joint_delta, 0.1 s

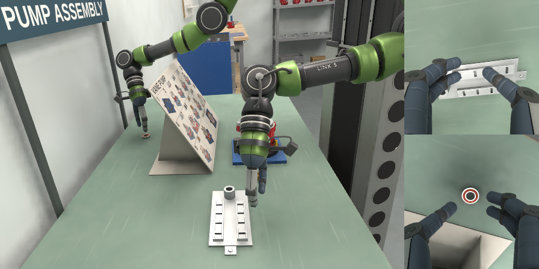R joints 23 24 50 34 -95 58, 539 -351 903, 0 0 -100, 10 -99 0, 42, tips 0 -30 145, 12 29 146, -12 28 146. L joints -16 -22 104 -40 -73 -99, 343 218 916, 0 0 -100, 54 84 0, 30, tips 0 24 146, 12 -23 146, -12 -22 146. Torso joints 842. Base. Camera 569 727 1319, -21 -89 -41, -96 27 -9

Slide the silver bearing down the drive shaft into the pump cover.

R500503487500508494501t500500500i500500500m500500500 L500500500500500500501t500500500i500500500m500500500 B500500500
